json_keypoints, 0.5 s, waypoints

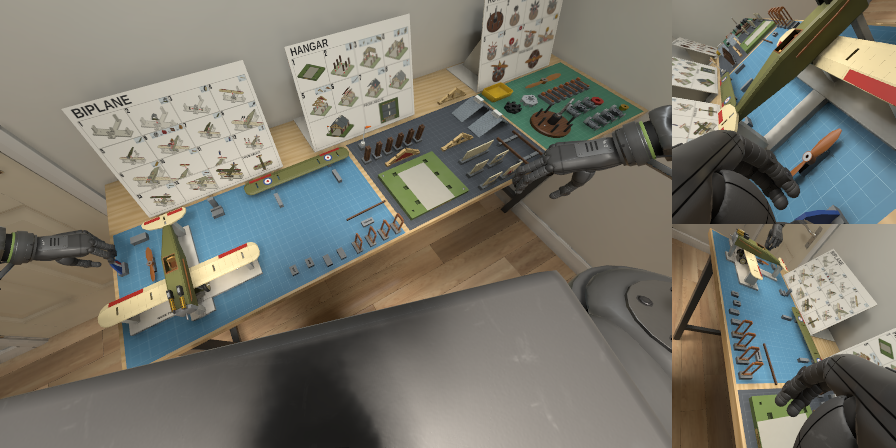R 301 -449 1045, 0 0 -100, 50 87 -1, 50, tips 13 8 104, 20 70 105, 5 70 105, -8 34 55, -18 33 50. L 427 489 868, 0 0 -100, -26 96 0, 16, tips 13 -25 104, 20 -54 105, 5 -53 105, -8 -34 55, -18 -33 50. Base. Head -12 62. Camera 115 -14 1423, 46 -10 -88, -22 -98 0
{"right": {"points": [301.6, -448.3, 1165.5, 283.6, -479.0, 1045.7, 318.5, -418.5, 1045.3], "thumb": [12.5, 7.8, 104.2], "index": [19.7, 70.1, 105.3], "middle": [4.9, 70.4, 104.9], "ring": [-8.0, 33.8, 55.5], "little": [-18.0, 32.9, 49.9]}, "left": {"points": [426.2, 489.3, 988.0, 421.9, 506.6, 867.9, 431.5, 471.5, 868.1], "thumb": [12.6, -24.6, 104.2], "index": [19.6, -53.9, 105.3], "middle": [5.2, -53.3, 105.1], "ring": [-8.0, -34.0, 55.3], "little": [-18.0, -32.7, 50.0]}, "base": [0.0, 0.0, 0.000], "head": [-0.217, 1.078]}

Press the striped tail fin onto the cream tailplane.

{"right": {"points": [301.6, -448.2, 1165.5, 283.5, -479.0, 1045.7, 318.7, -418.2, 1045.3], "thumb": [12.5, 7.9, 104.2], "index": [19.4, 70.6, 105.3], "middle": [4.9, 70.3, 104.9], "ring": [-8.0, 33.8, 54.7], "little": [-17.9, 32.9, 50.0]}, "left": {"points": [425.4, 490.2, 957.0, 421.6, 507.3, 836.9, 431.5, 472.2, 837.1], "thumb": [12.6, -24.5, 104.2], "index": [19.4, -53.7, 104.8], "middle": [5.2, -53.5, 105.1], "ring": [-8.1, -34.3, 55.3], "little": [-17.4, -32.9, 49.9]}, "base": [0.1, -0.2, -0.001]}
